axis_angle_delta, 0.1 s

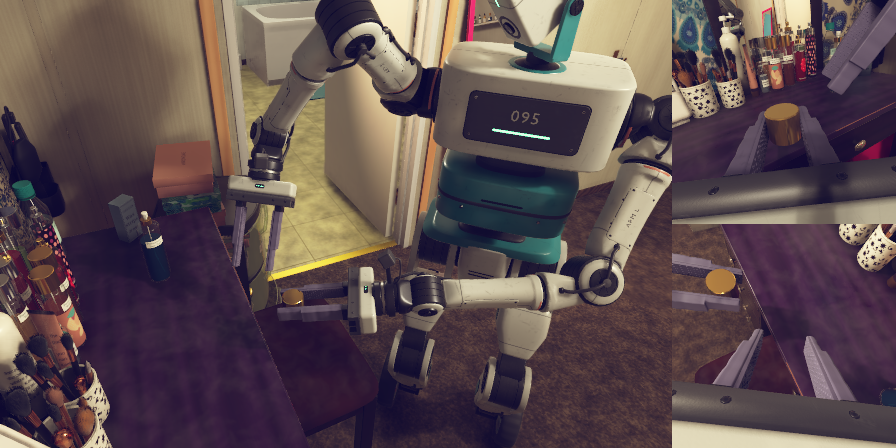R 395 -440 124, 58 9 -81, 21 -98 4, 57. L 453 -340 99, 32 -94 -14, -95 -32 1, 38. Camera 1011 -43 739, -76 -27 -59, -35 94 2

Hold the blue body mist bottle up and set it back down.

right position: -1.6 -4.8 -1.0; rotation: 0.05 -0.78 -0.63 8.8; gripper: 8.4
left position: -1.6 -0.2 3.6; rotation: -0.01 -0.02 -1.00 4.1; gripper: 2.9
